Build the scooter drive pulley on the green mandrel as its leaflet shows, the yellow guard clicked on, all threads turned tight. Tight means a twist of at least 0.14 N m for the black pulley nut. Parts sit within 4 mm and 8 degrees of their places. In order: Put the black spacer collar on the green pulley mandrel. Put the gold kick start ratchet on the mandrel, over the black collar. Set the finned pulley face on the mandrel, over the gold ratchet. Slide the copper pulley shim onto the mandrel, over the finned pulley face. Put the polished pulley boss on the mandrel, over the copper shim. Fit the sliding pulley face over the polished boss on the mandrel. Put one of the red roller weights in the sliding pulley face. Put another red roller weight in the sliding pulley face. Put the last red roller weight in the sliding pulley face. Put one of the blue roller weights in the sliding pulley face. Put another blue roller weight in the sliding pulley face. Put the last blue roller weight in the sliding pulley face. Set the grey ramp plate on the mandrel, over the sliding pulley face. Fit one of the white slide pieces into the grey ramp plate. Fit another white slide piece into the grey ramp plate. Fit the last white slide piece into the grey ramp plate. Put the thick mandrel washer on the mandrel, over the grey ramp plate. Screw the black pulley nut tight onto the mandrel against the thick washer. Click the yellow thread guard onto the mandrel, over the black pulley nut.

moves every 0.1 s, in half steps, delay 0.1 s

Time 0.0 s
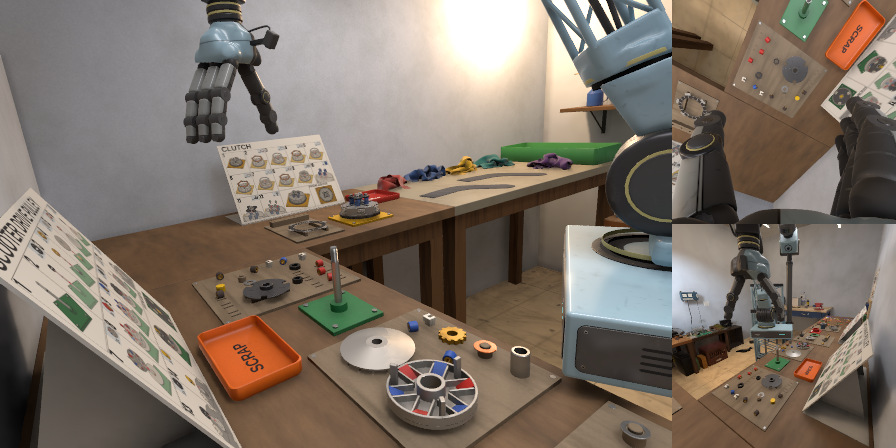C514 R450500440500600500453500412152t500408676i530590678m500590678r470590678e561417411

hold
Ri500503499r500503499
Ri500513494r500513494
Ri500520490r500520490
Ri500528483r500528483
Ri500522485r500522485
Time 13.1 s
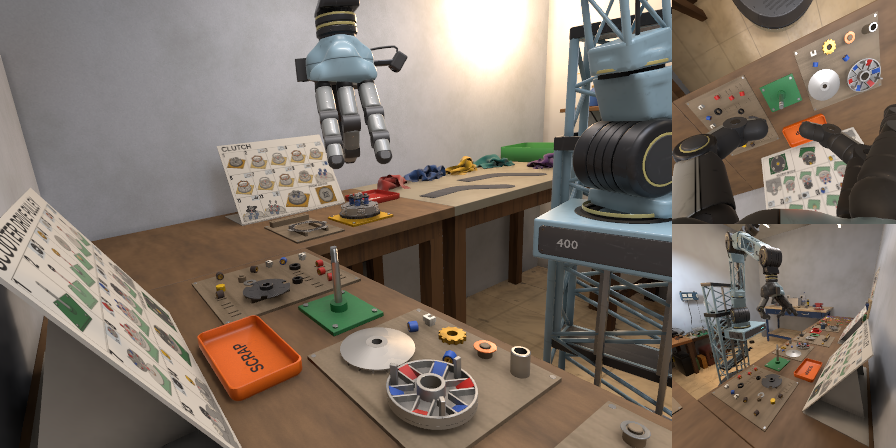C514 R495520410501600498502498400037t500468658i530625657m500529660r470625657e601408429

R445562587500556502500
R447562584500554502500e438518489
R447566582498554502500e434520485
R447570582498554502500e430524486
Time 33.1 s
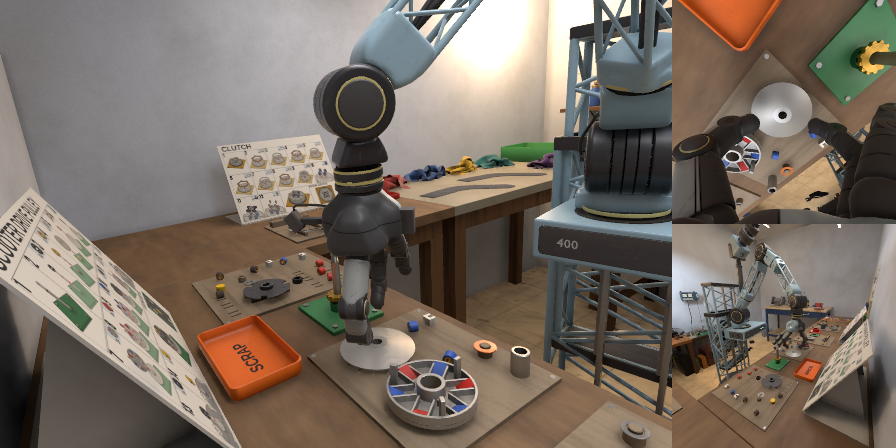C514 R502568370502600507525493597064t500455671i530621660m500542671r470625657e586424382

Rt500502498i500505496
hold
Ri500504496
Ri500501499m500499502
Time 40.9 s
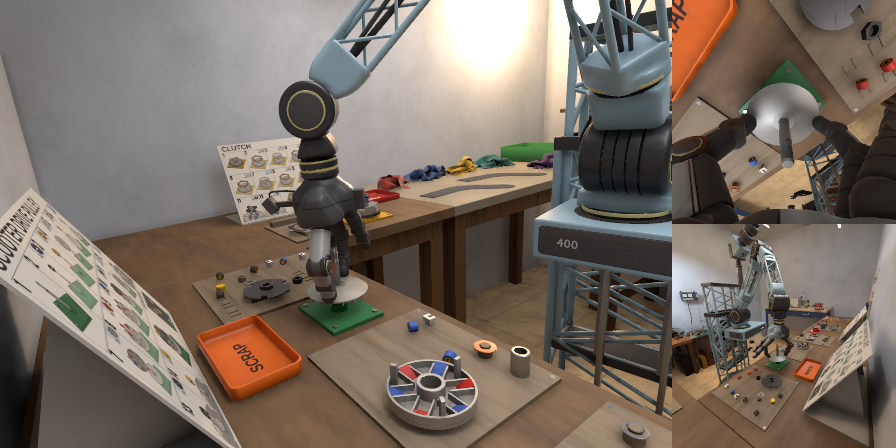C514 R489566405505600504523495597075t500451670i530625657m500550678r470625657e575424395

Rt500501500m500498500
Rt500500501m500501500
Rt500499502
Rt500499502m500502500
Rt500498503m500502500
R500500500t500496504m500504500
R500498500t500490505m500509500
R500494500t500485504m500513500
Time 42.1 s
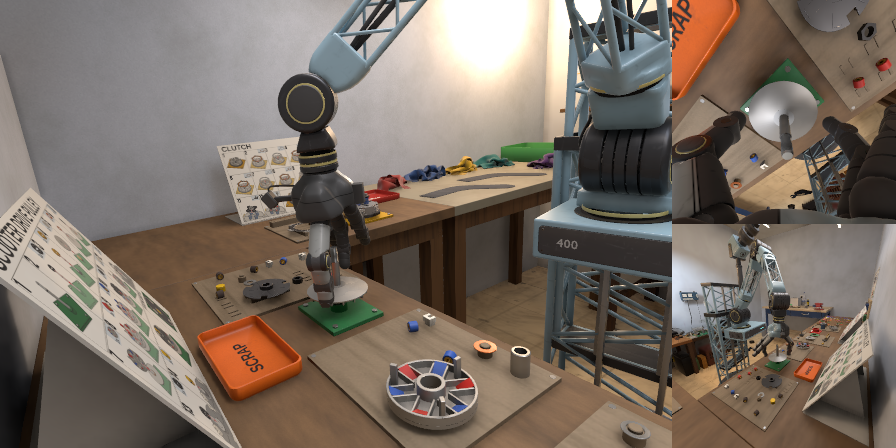C514 R489562405505600504523495597107t500434677i530625657m500565678r470625657e578422396

R502446500t500504499m500496500
R500458498m500497500
R498476500
hold
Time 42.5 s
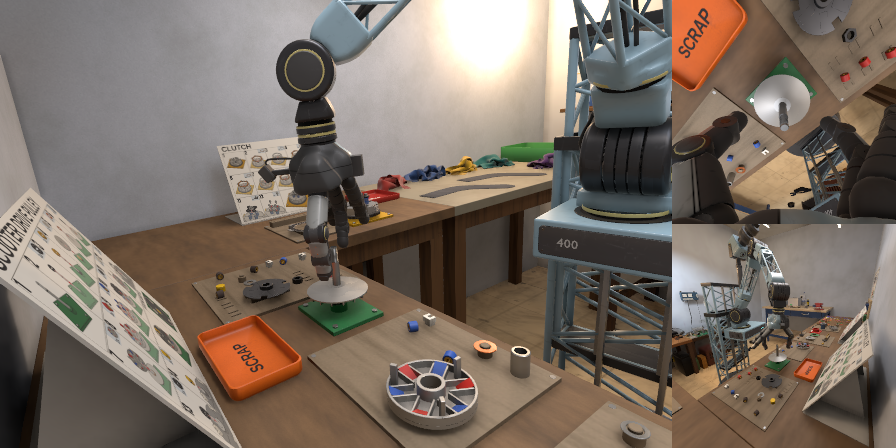C514 R489552405505600504523495597099t500438676i530625657m500560678r470625657e583419399

hold
hold
R511488491t500501500m500497500
R524480481t500504500m500493500
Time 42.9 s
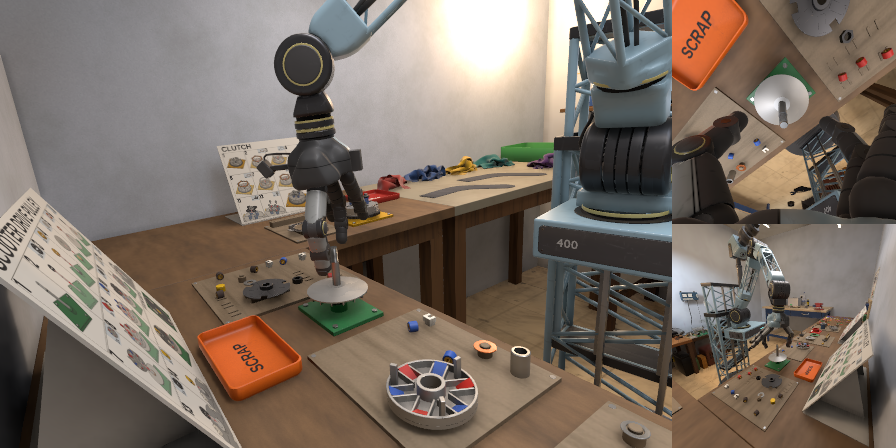C514 R490550404505600504523495597098t500438676i530625657m500560678r470625657e584419399

R543486467498500502500t500508500m500490500
R555502454t500510500m500489500
R564514446498500502500t500509500m500489494
R564520446t500507500m500489489
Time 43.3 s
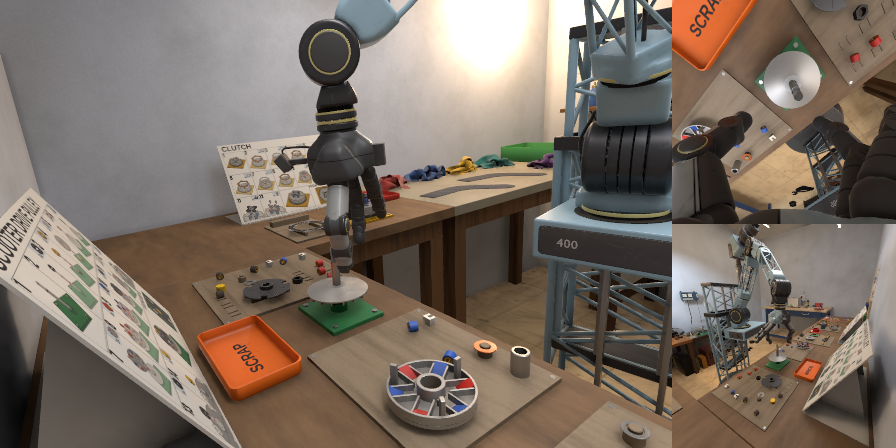C514 R501550396503600503523496597076t500447676i530625657m500547677r470625657e593415401

R565524448498500500500t500507495m500489485
R563526449498500500500t500509490m500490487
R563528449498500502500t500510486m500496493
R561530449t500511486m500496497
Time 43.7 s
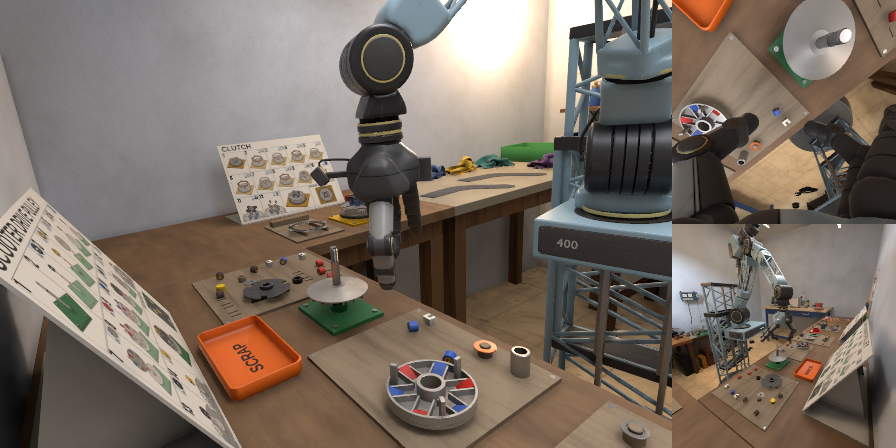C514 R514556385502600503523497597052t500458668i530625657m500534661r470625657e600413402

R561532451496500500500t500509493m500501500
R561534451t500502503i500497502m500494498r500497502
R559536453498500502500t500494505i500500499m500498500r500499500
R557540453t500497499i500501499r500501499
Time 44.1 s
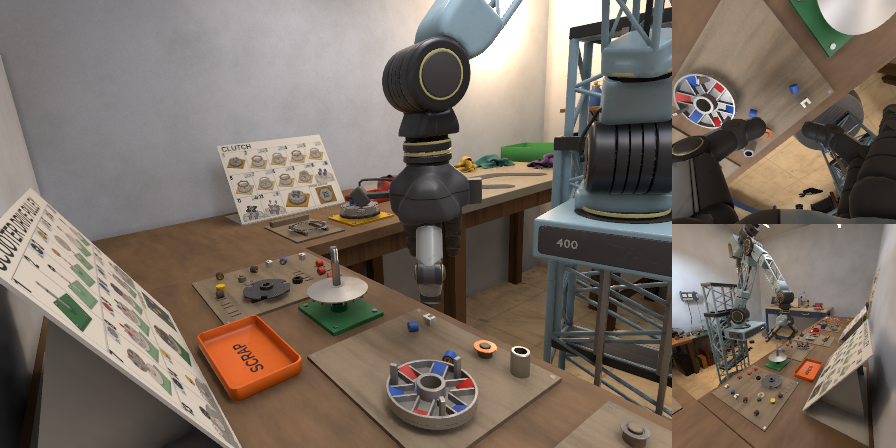C514 R527563374501600501523499597043t500464663i530622658m500530660r470622659e604412400

R555544455498498500500t500501495
R550546460t500504495
R535544470498500500500t500501499m500498499
R520536484t500505499i500495504m500491496r500495504
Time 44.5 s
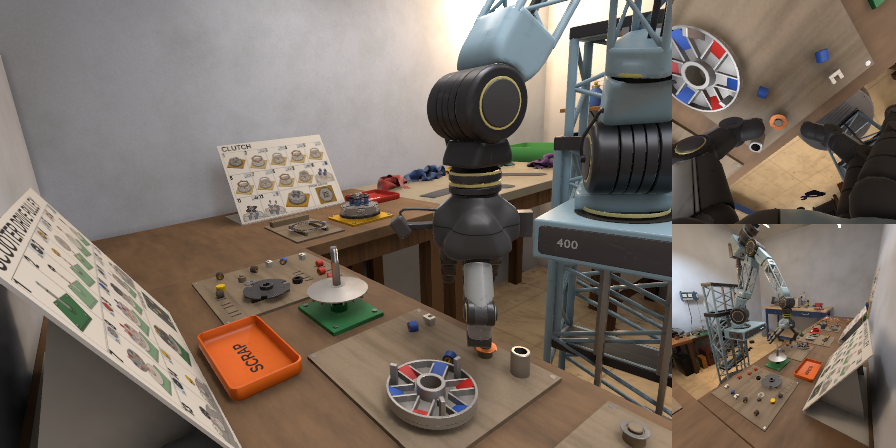C514 R537572366500600501523499597043t500465658i530625656m500531660r470625656e604414394

R507520493t500499500i500500501m500501500r500500501
R504506500498500500500m500502501
Rt500501500m500505502
R500500500
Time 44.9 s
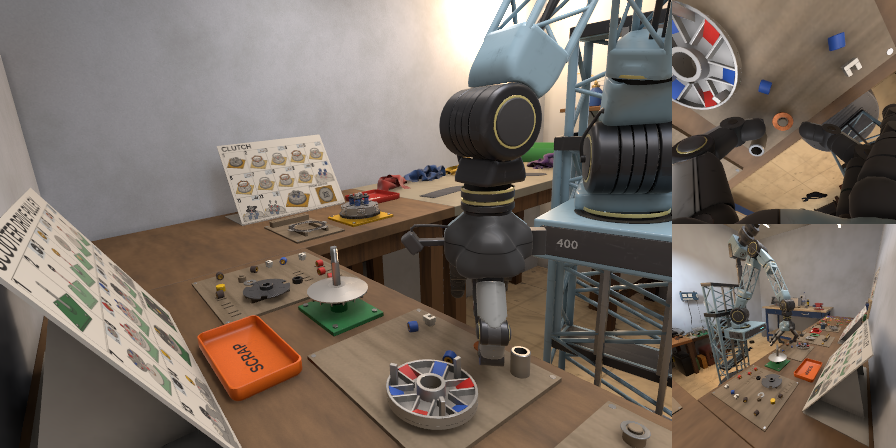C514 R538575365500600500523500597042t500465658i530624657m500530660r470624657e604415393

Rt500500499m500498500
R500504500t500502499m500495500
R500508502t500505500
R500510502t500506500m500495500
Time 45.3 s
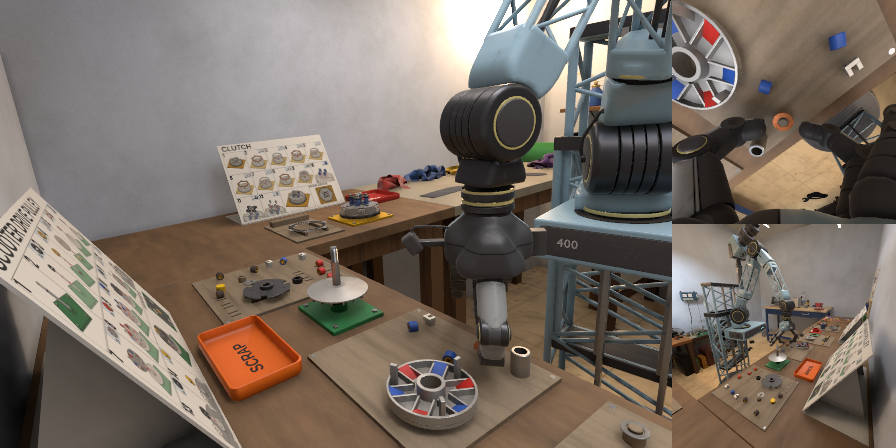C514 R538576365500600500523500597038t500466658i530624657m500527660r470624657e603415393

R500508502t500505500m500495500
R500506500t500504500m500495500
R500504500t500503500m500495500
Rt500503500m500495500
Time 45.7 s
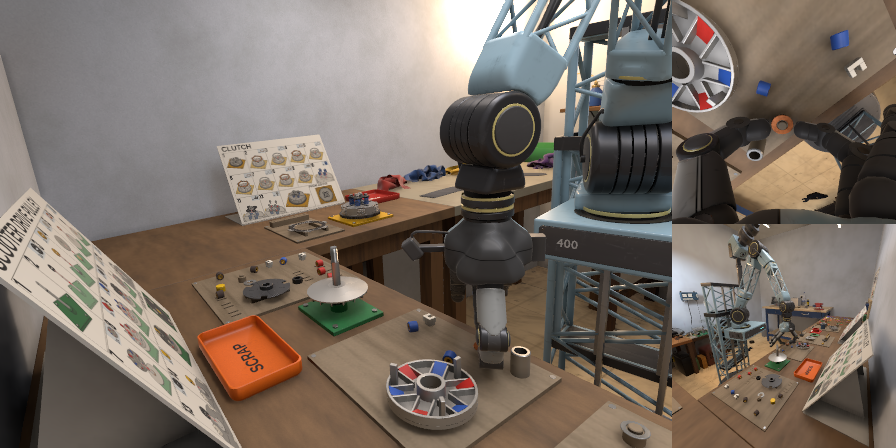C514 R538577365500600500523500597025t500472658i530624657m500521660r470624657e602416391

Rt500504500m500495500
Rt500504500m500495500
Rt500500499m500499499
Rt500502498i500497503m500496497r500497503
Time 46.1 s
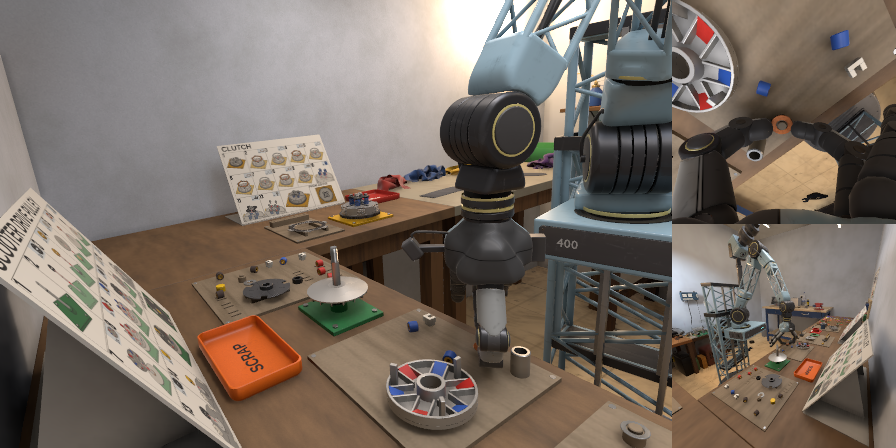C514 R538577365500600500523500597020t500475658i530624657m500518660r470624657e602416391

Ri500493505m500496497r500493506
Rt500503499i500493506m500496499r500493506
Ri500492506r500492506
Ri500494505r500493505
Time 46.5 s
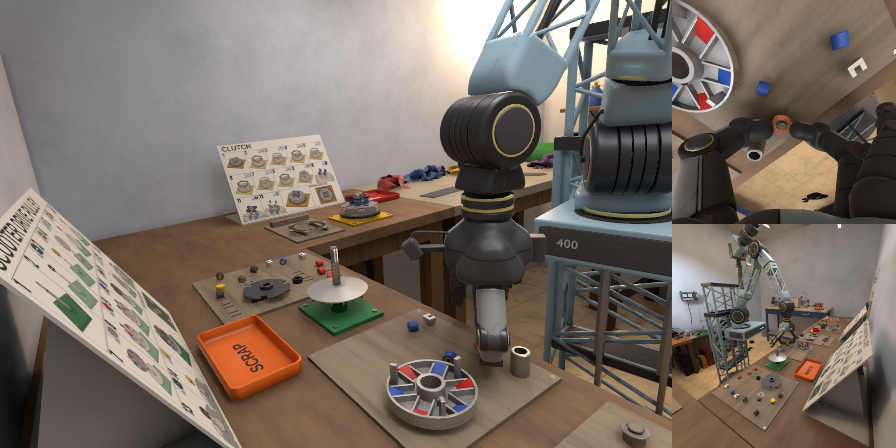C514 R538577365500600500523500597018t500475657i530617663m500517659r470617663e602416391

R500498500t500503500i500492506m500495499r500493505
R498484502i500494504r500494504
R493464505t500503499m500495498r500495503
R474444521
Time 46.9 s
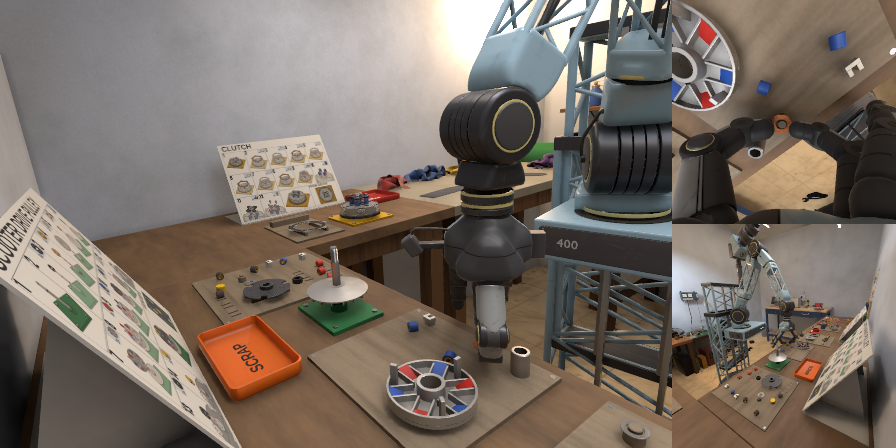C514 R538574366500600500523500597017t500476658i530609669m500516660r470609668e604414394

R452434540
R432430556
R423432565
R417438568
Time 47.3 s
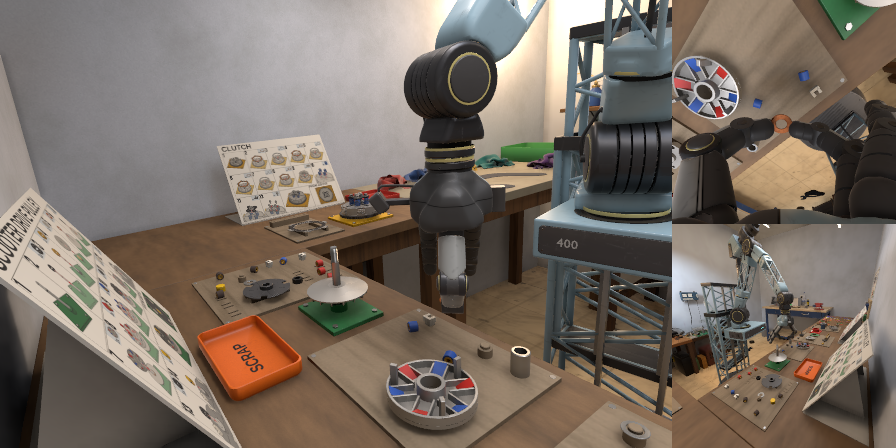C514 R525559376500600499523501597017t500476658i530609669m500516660r470608669e605411404

R415442570
R413446570
R412450572
R410456575
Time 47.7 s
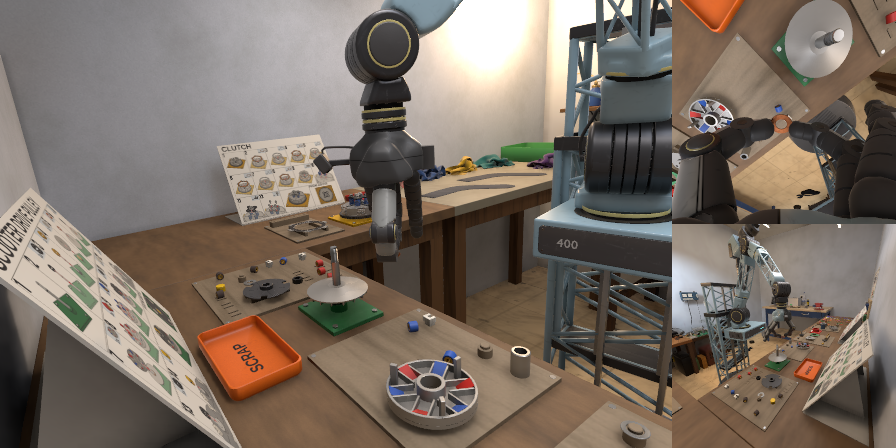C514 R507548391500600499523500597017t500476658i530609669m500516660r470608669e600412407

R412466572
R425492563
R443520547
R471536525
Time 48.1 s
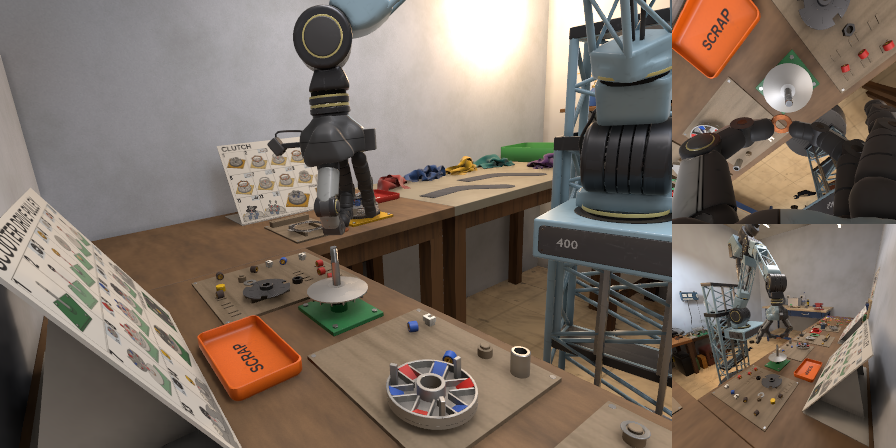C514 R491545404501600499523500597017t500476658i530609669m500516660r470608669e589415404

R491536509
R502520500
R502508498
hold
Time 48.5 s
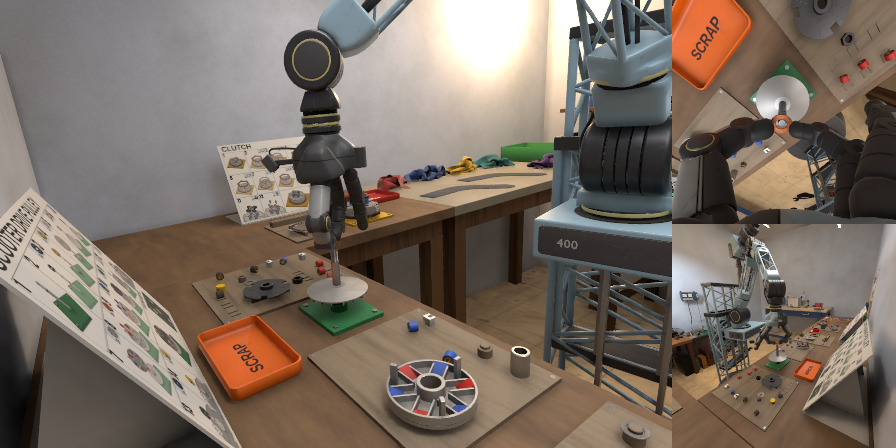C514 R490550405500600500523500597017t500476658i530609669m500516660r470608669e586417402

hold
R502500502
R502502502
R502512502
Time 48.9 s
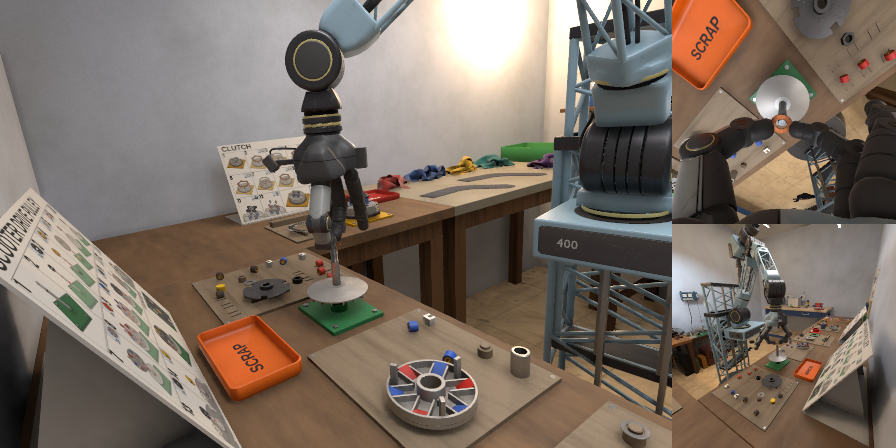C514 R490550406500600500523500597017t500476658i530609669m500516660r470608669e586417402

R502524500
R500536500
R500544500
R500550500
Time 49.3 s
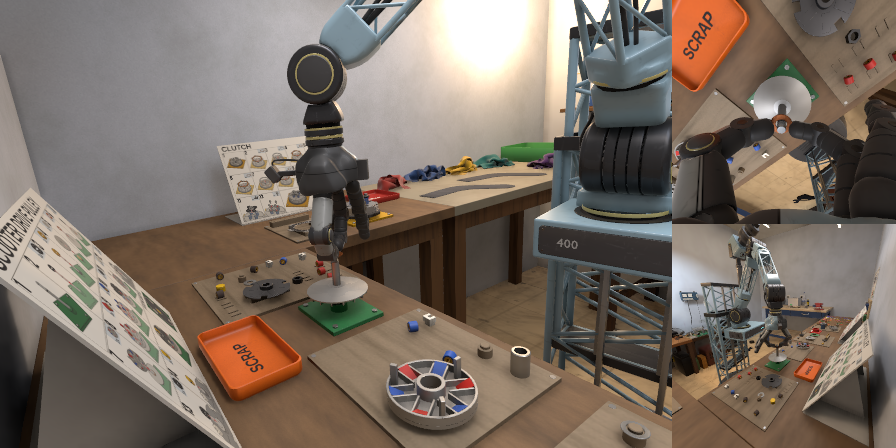C514 R490557406500600500523500597017t500476658i530609669m500516660r470608669e582419400

R502552500
R502560500
R500566500
R500532504t500504500i500499501
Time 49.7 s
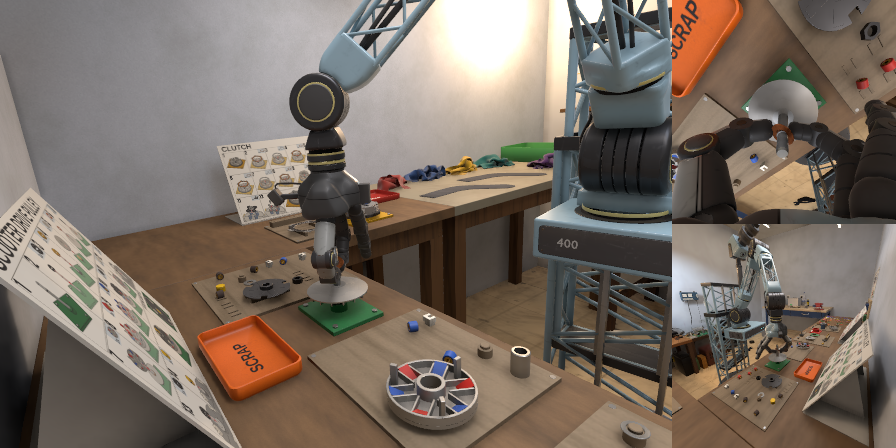C514 R490567405500600500523500597013t500477656i530609669m500513658r470608669e577422397

Rt500503500i500497502m500496499r500498501
Rt500504499i500494503m500496499r500495503
Rt500504499i500494503m500495498r500493504
Rt500504499i500493504m500494498r500492504
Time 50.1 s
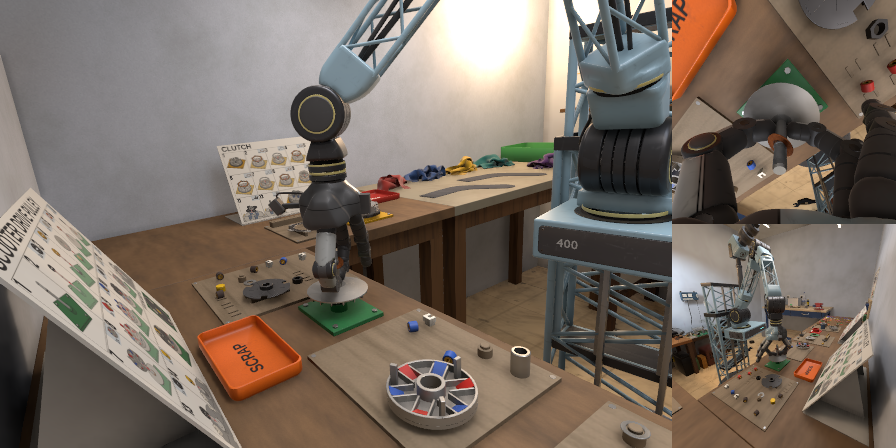C514 R490568406500600500523500597009t500479657i530603672m500512658r470604672e576423397

Rt500503499i500497502m500496499r500497502
R498498498t500501500i500502499m500499500r500503498
R496496496t500499500i500504498m500501500r500505497
R496492496
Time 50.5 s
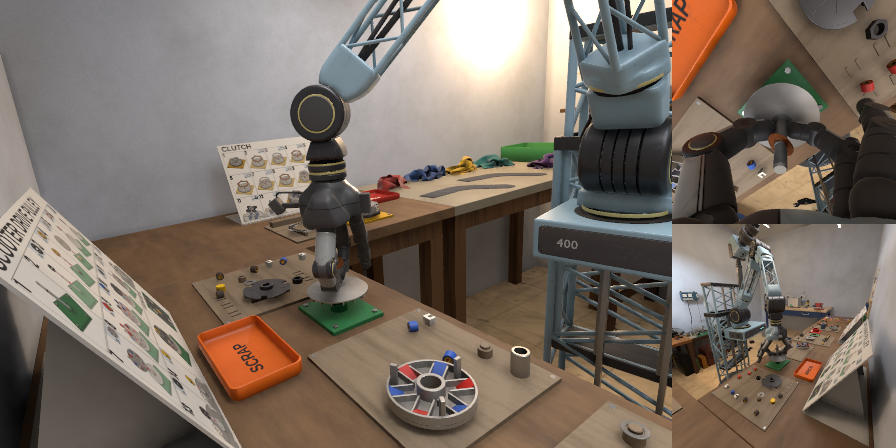C514 R490568405500600500523500597011t500479657i530603672m500513659r470603672e576423397

R498490496t500498500i500502499m500501499
R500488498
R500488500
R500488500t500501500
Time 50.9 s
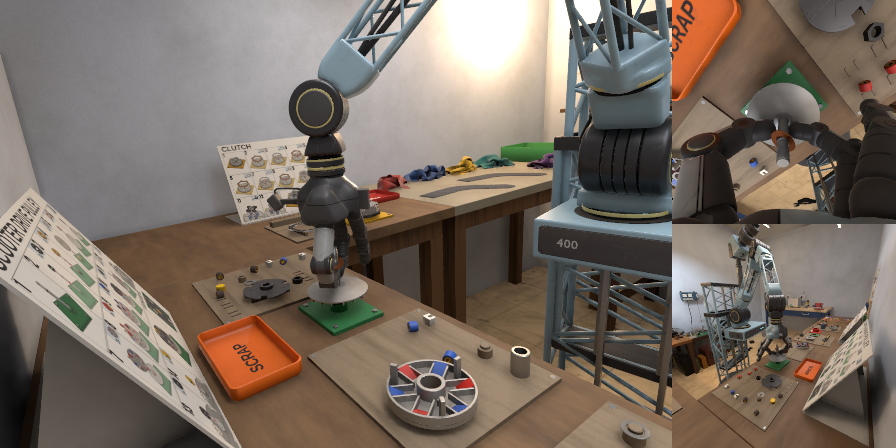C514 R489566405500600500523500597014t500478657i530605672m500515659r470605671e577422397

R500490500m500499499
R500492498
R500494500
R500496500m500498499
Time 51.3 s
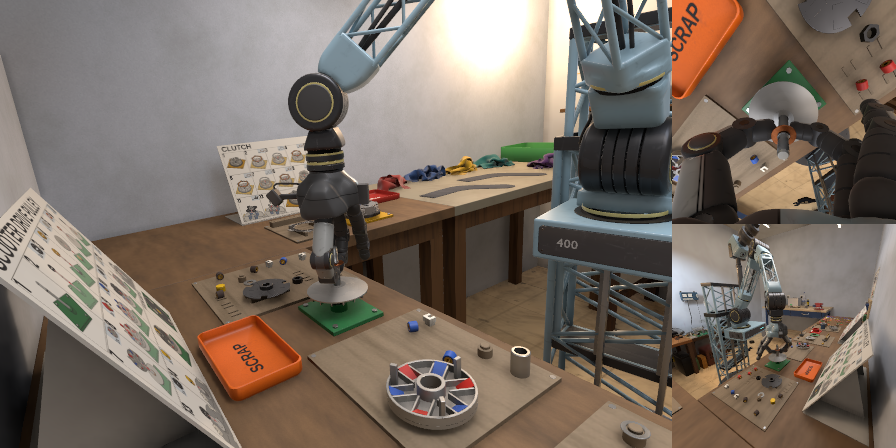C514 R489564405500600500523500597013t500479657i530605672m500515659r470605671e578421398

hold
hold
R500508500m500497498
R500518500t500497500m500501499
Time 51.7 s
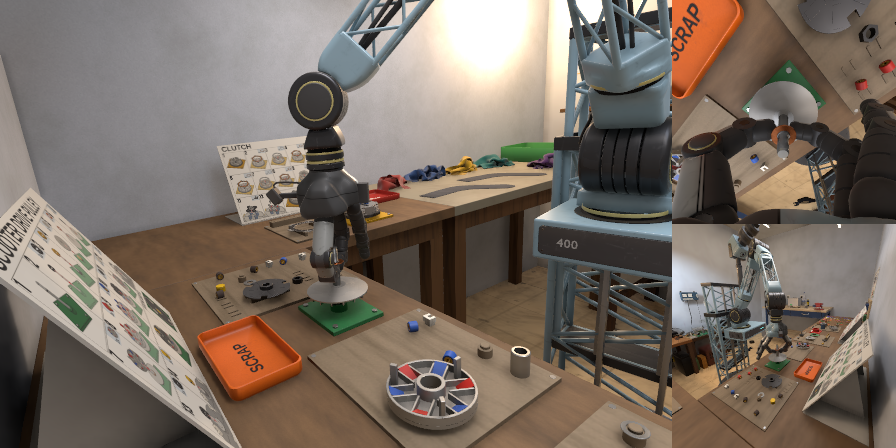C514 R489564405500600500523500597013t500479657i530605672m500515658r470605671e578421398

R500522498t500494500i500509494m500509500r500509495
R500518498t500490501i500514490m500516501r500514491
R500510500t500490500i500515489m500517501r500515490
Rt500492500i500512491m500510501r500511492
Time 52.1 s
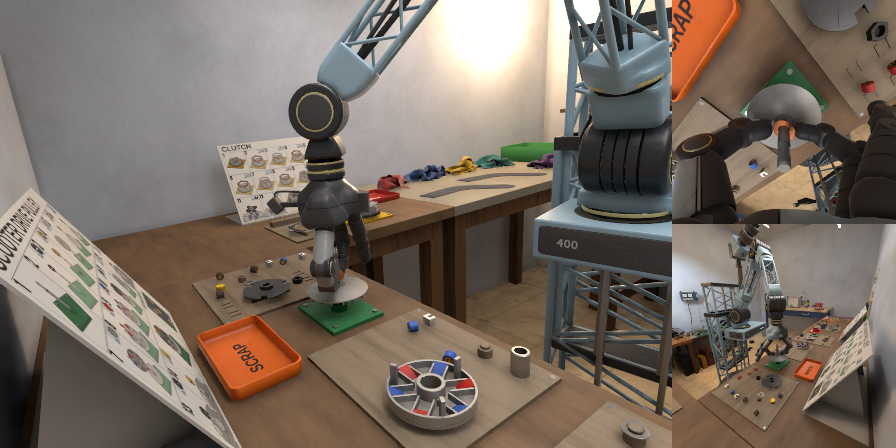C514 R489568405500600500523500597034t500471658i530616663m500528659r470617663e576423397

Rt500495501m500504501r500506495
Rt500498501i500504497r500503497
Rm500500501r500502498
Ri500501499r500504496
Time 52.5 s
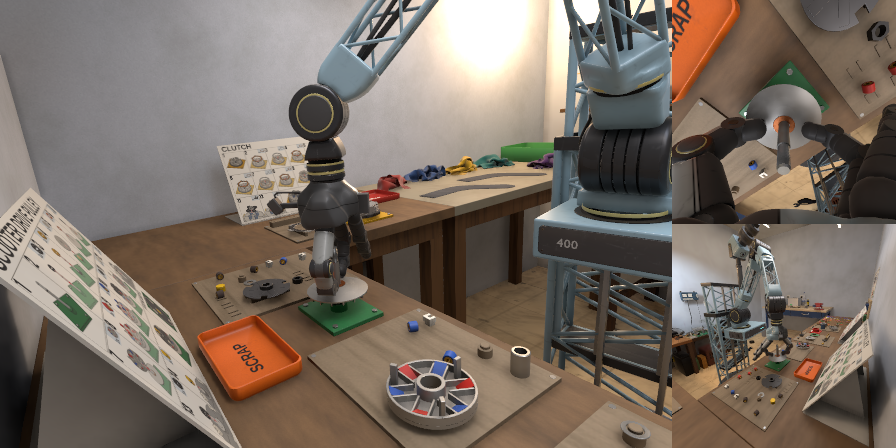C514 R489568405500600500523500597042t500466658i530624657m500532660r470621660e576423397

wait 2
R502484498t500498500m500502500r500503497
R509468493500498500500
R533462472500496500500
R558470447500492500500r500503497
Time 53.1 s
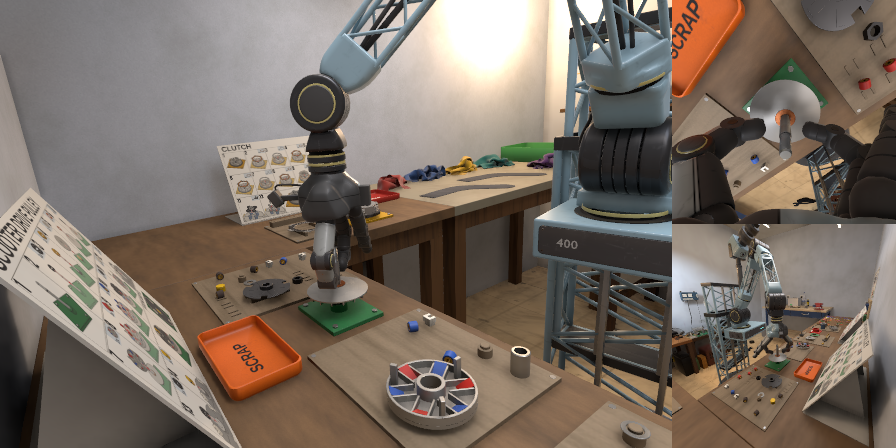C514 R492563403500600499522501598045t500465658i530625657m500534660r470621661e581420398

R578480429500490500500
R588488422500488500500
R589496417500488500500r500503497
R591502415500488498500
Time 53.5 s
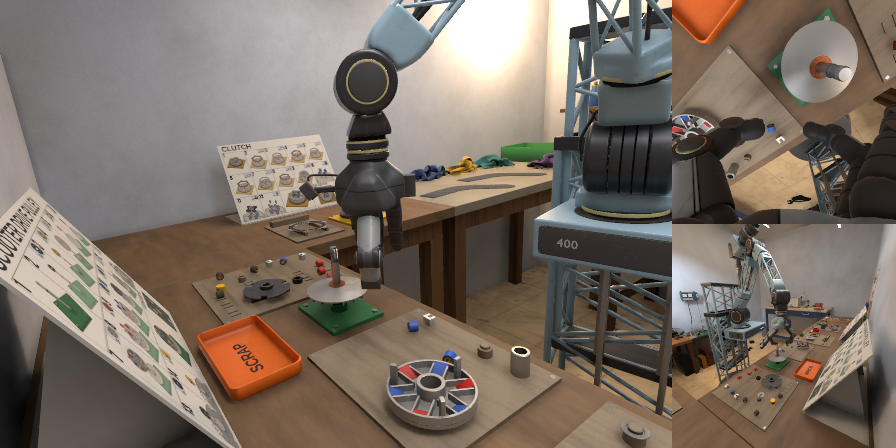C514 R510560387499600500514500599046t500465658i530625657m500534660r470619662e596414400

R591506417500488498500r500503497
R589510419500486498500r500503497
R591514419500488498500r500503497
R589520419500488498500r500503497
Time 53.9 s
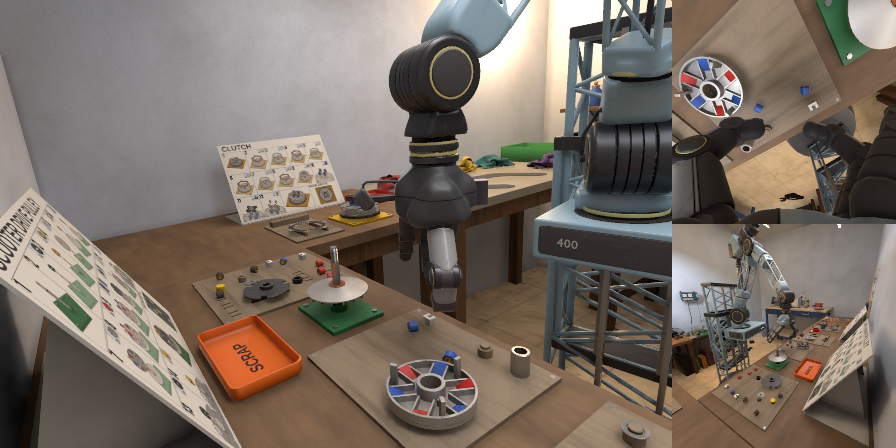C514 R529562369500600500504500600046t500465658i530625657m500534660r470617664e606412401

R582526424498488500500
R571530436498490500500r500505496e511502487
R547532456498494498500r500506495
R524530477
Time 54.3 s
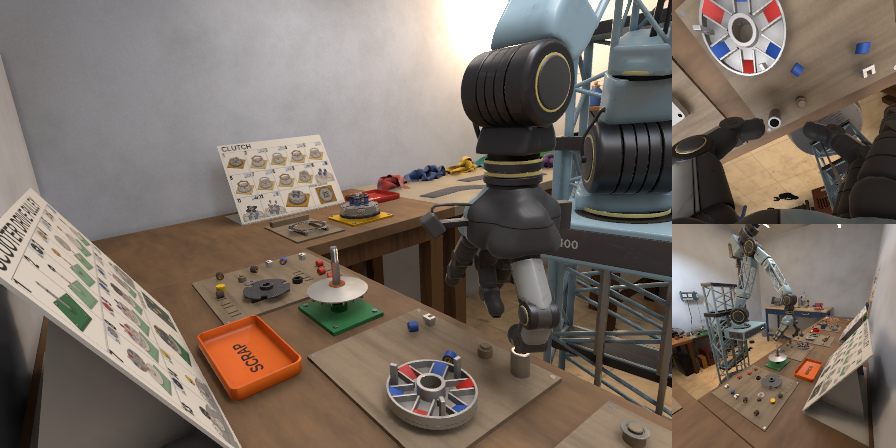C514 R543567357499600500498500600046t500465658i530625657m500534660r470617664e609412399

R509520493500498498500r500505496
Rr500505496
Rr500505496
Rr500503497
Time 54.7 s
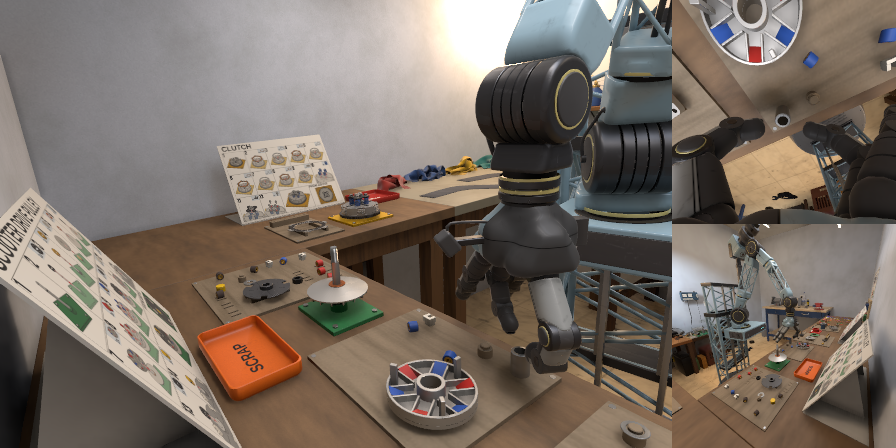C514 R545571355500600500497500600046t500465658i530625657m500534660r470622659e608413395

hold
hold
R498506500t500502500m500496500
R496514498t500503500m500495500
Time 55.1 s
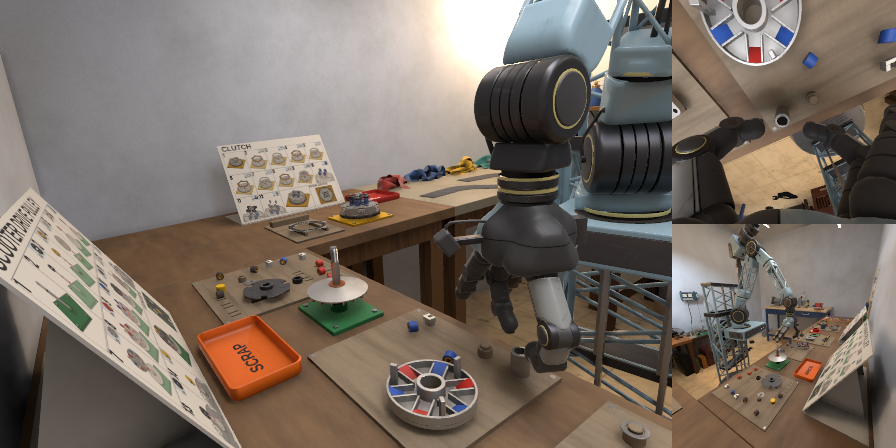C514 R545571355500600500497500600045t500465658i530625657m500533660r470624657e608413395

R498520498m500495500
R500520500t500505500m500495500
R500518502t500506500m500495500
R500516500m500495500
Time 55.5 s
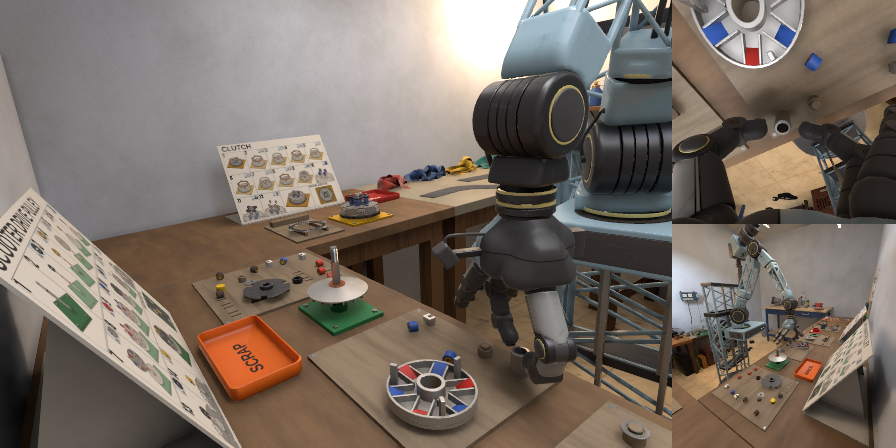C514 R545575355500600500497500600034t500469658i530625657m500527660r470624657e605415392

R500512500t500504500m500495500
R500508500t500503500m500495500
Rt500503500m500495500
Rt500503499m500495500
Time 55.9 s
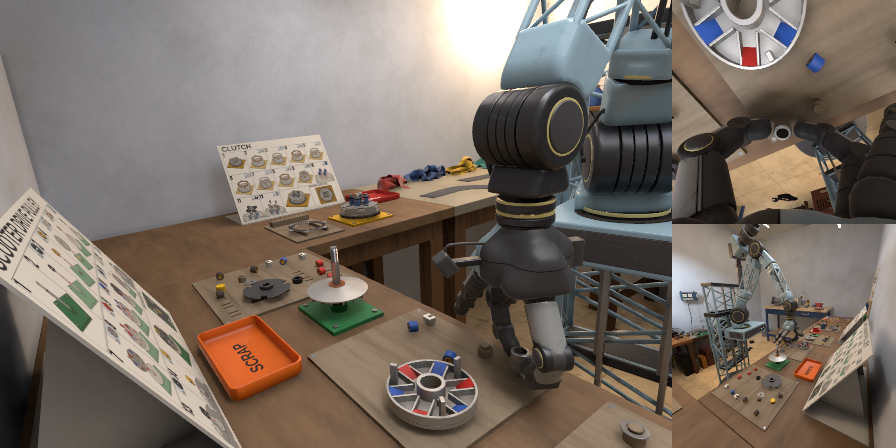C514 R545577355500600500497500600024t500473658i530625657m500521660r470624657e605416390

Rt500504499m500495500
Rt500504500m500495500
Rt500499500m500499500
Rt500501499i500498501m500497498r500499501
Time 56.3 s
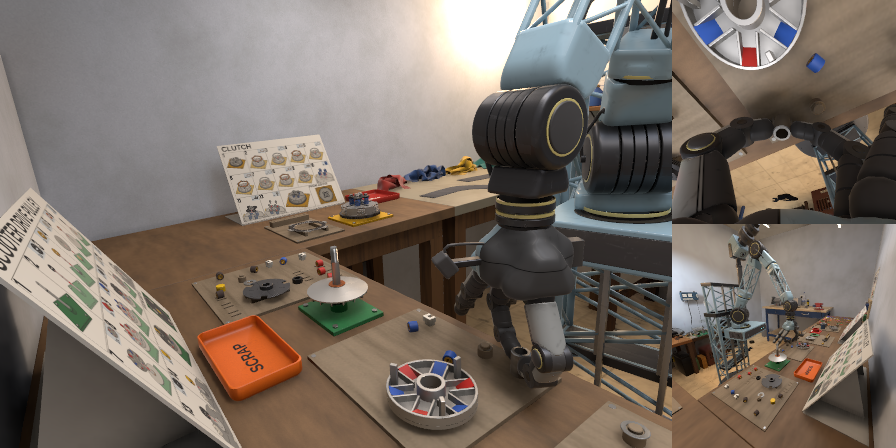C514 R545577355500600500497500600018t500476658i530625657m500518661r470624657e605416390

Rt500502498i500494505m500495497r500493506
Rt500504497i500493506m500493496
Rt500504498i500492506r500492506
R500496500t500505498i500492506m500492497r500492506
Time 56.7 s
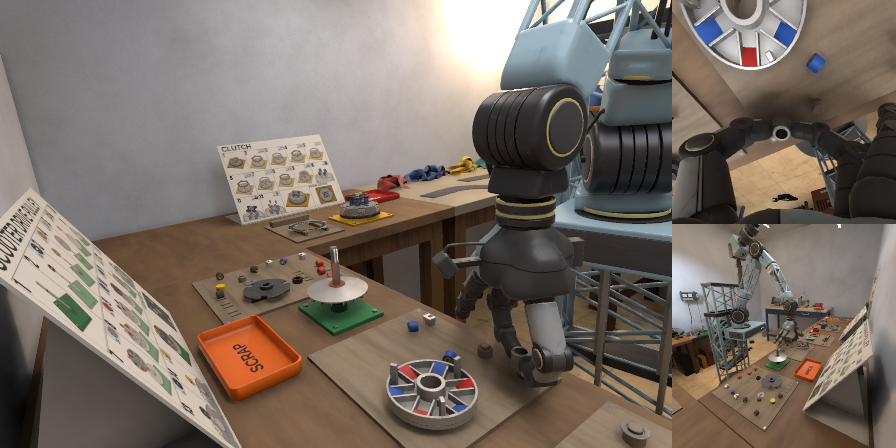C514 R545577355500600500497500600017t500476657i530618663m500516659r470618663e605416390

R496480502i500492506r500492506
R491460509i500492505r500492505
R476440523i500492505r500492505
R458426539i500492505r500492505
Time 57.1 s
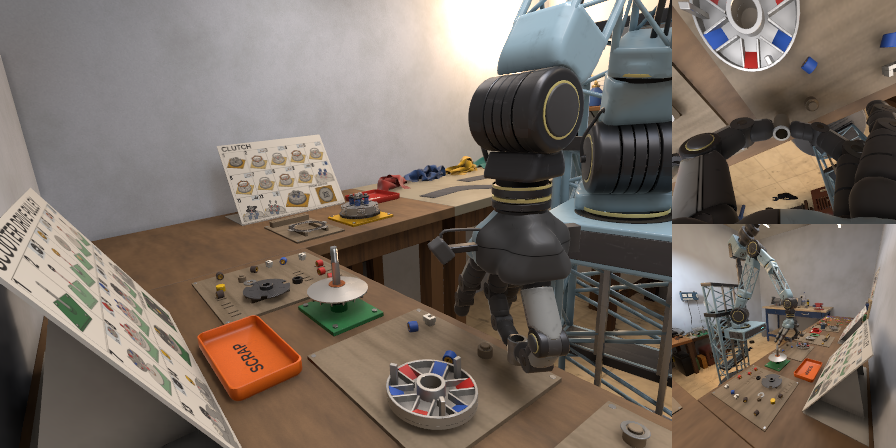C514 R543569357500600500497500600016t500476657i530608669m500516660r470608670e607413396

R442424555i500492505r500492505
R433428564i500492504r500492504
R427436569500500500500
R422440571i500495502r500496502
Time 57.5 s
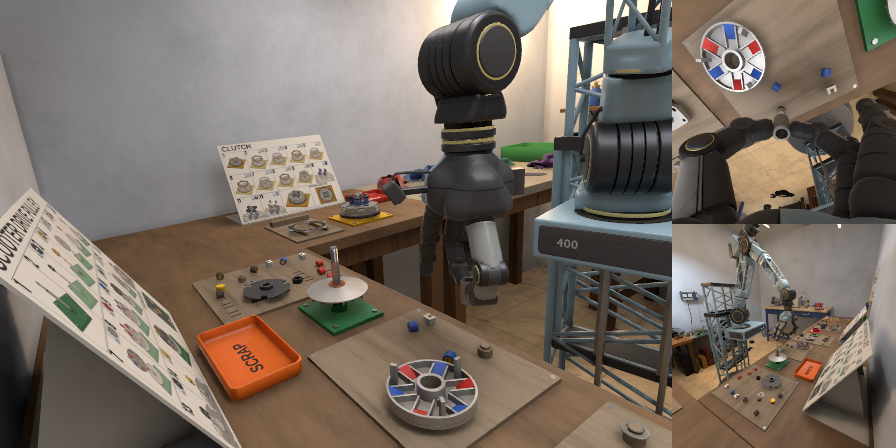C514 R529554370500600499497501600016t500476657i530598675m500516660r470598675e608410408

R420446573i500496502r500496501
R418450576
R416456576
R414462578
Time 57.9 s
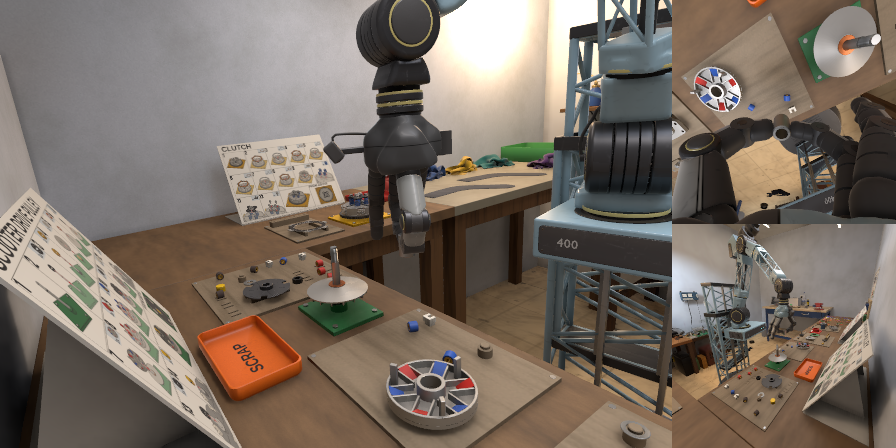C514 R512543386500600499497501600016t500476657i530595676m500516660r470594676e604410411

R414472578
R414484578
R423508569
R442530555
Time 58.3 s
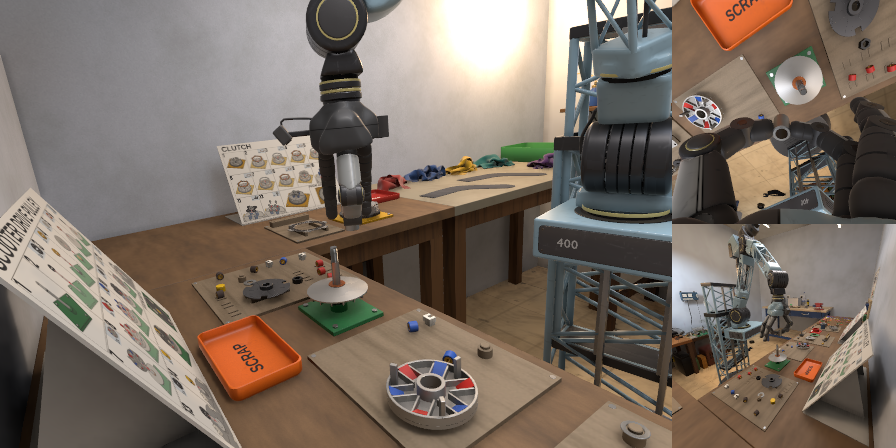C514 R494540402500600499497501600016t500476657i530594677m500516660r470594676e593413408

R467540530
R487536512
R500520500
R502506500
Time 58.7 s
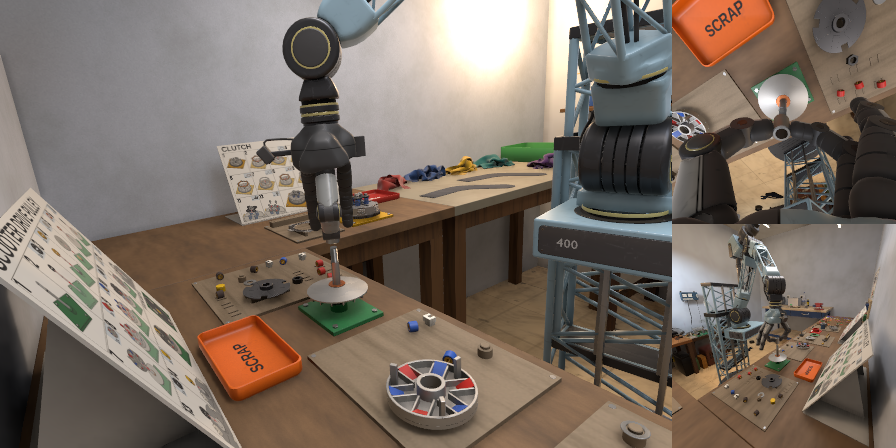C514 R489547406500600499496501600016t500476657i530594677m500516660r470594676e587416405

R502500500
hold
hold
R500500502
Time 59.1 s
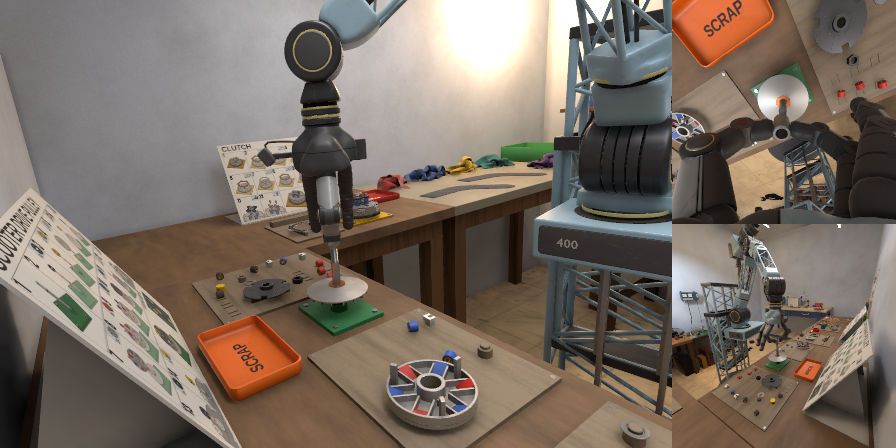C514 R489547406500600499497501600016t500476657i530594677m500516660r470594676e587416405

R498502504
R498510502
R500520500
R502534500
R500546500
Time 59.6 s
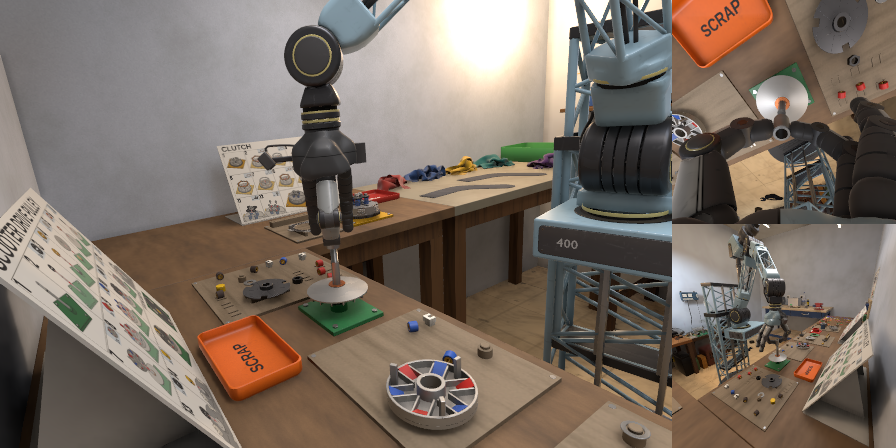C514 R489550406500600499497501600016t500476657i530594677m500516660r470594676e585417404

R500552500
R500550498
R500544500
R500536502
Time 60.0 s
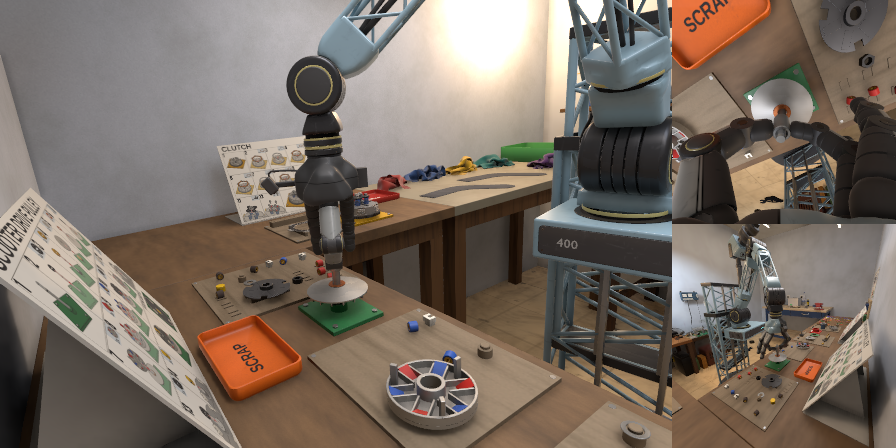C514 R489561406500600499497501600016t500476657i530594677m500516660r470594676e579420401

R500522500
hold
hold
Rt500503499m500494497
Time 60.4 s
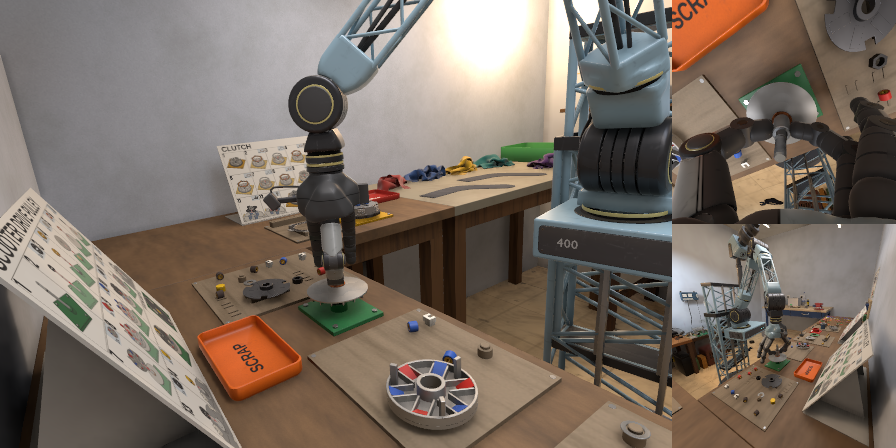C514 R489565406500600499497501600016t500476657i530594677m500516660r470594676e577421400

Rt500501500m500498499
R500498500t500499500m500501500
R500494500
R500480500t500499500
R500464500t500499500m500501500
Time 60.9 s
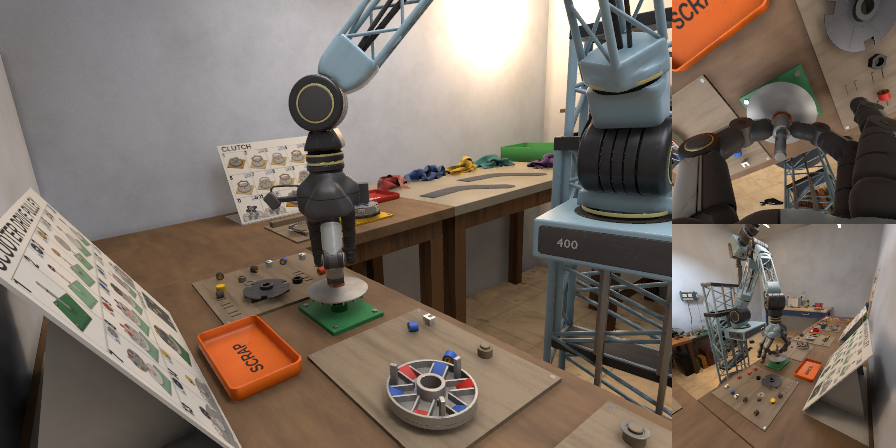C514 R489564406500600499497501600019t500475658i530594677m500517660r470594676e578420400

R500450500t500497500i500504498m500504500r500504498
R500444500t500494500i500513494m500509500r500512494
R505446493t500491500i500519489m500512500r500516491
R510452481t500489502i500518489m500513500r500520488
